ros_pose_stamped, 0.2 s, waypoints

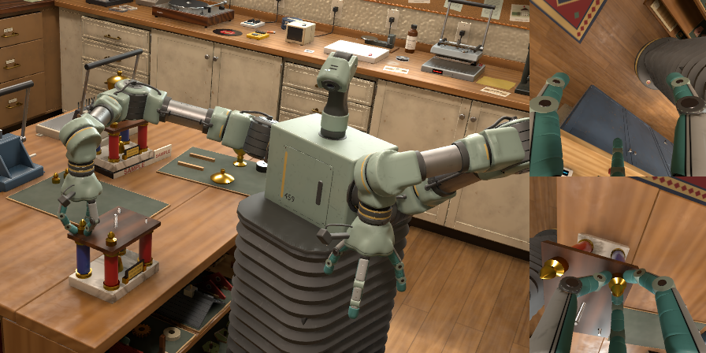R 515 -336 165, -1 0 -100, 8 -100 0, 20, tips 0 -18 146, 17 8 146, -16 9 146. L 326 364 302, 0 0 -100, 0 -100 0, 142, tips 0 82 147, 71 -41 147, -71 -41 147. Base. Camera 1268 1001 1019, -65 -64 -41, -73 68 9
right_pose: {position: {x: 0.5148, y: -0.3356, z: 0.1654}, orientation: {x: -0.999, y: -0.039, z: 0.003, w: 0.001}}
right_gripper: {position: 0.0203}
right_thumb: {thumb_x: 0.0000, thumb_y: -0.0182, thumb_z: 0.1464}
right_index: {index_x: 0.0165, index_y: 0.0081, index_z: 0.1459}
right_middle: {middle_x: -0.0156, middle_y: 0.0085, middle_z: 0.1463}
left_pose: {position: {x: 0.3265, y: 0.3642, z: 0.3017}, orientation: {x: 1.000, y: 0.000, z: -0.001, w: 0.001}}
left_gripper: {position: 0.1421}
left_thumb: {thumb_x: 0.0000, thumb_y: 0.0820, thumb_z: 0.1466}
left_index: {index_x: 0.0711, index_y: -0.0410, index_z: 0.1465}
left_middle: {middle_x: -0.0711, middle_y: -0.0410, middle_z: 0.1465}
base: {forward: 0.0000, left: 0.0000, turn_left: 0.000}

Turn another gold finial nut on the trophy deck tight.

right_pose: {position: {x: 0.5150, y: -0.3374, z: 0.1652}, orientation: {x: -0.850, y: 0.526, z: 0.001, w: 0.001}}
right_gripper: {position: 0.0054}
right_thumb: {thumb_x: 0.0000, thumb_y: -0.0117, thumb_z: 0.1436}
right_index: {index_x: 0.0081, index_y: 0.0060, index_z: 0.1421}
right_middle: {middle_x: -0.0081, middle_y: 0.0033, middle_z: 0.1424}
left_pose: {position: {x: 0.3266, y: 0.3639, z: 0.3018}, orientation: {x: 1.000, y: 0.000, z: -0.001, w: 0.001}}
base: {forward: -0.0001, left: -0.0001, turn_left: 0.000}
